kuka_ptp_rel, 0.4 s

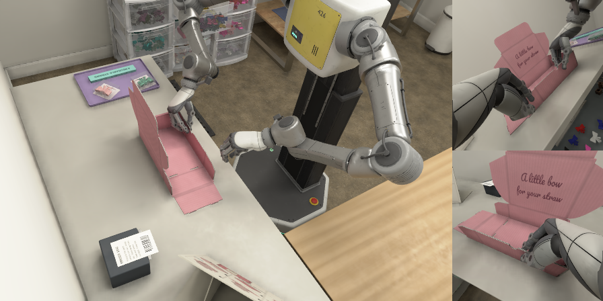R joints 48 48 -81 117 18 -49 106, 561 -39 56, -10 48 -87, 99 6 -8, 0, tips 17 43 134, 26 56 135, 7 56 134, -11 55 131. L joints 50 70 -99 128 -26 -44 108, 502 161 94, 26 -23 -94, -85 40 -33, 6, tips 17 -40 134, 25 -62 135, 7 -62 135, -11 -62 131. Torso joints 768. Base. Camera 1047 842 1095, -41 -52 -75, -86 50 11

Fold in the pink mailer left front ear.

R: PTP_REL {A1 -1.09, A2 -0.92, A3 -0.09, A4 -1.97, A5 -0.87, A6 1.19, A7 -0.39}
R: SET_middle({middle_x -0.5, middle_y 1.1, middle_z 0.9})
L: PTP_REL {A1 -2.10, A2 -2.13, A3 -0.08, A4 -4.08, A5 -3.35, A6 1.23, A7 2.25}
L: GRIP(6.2)
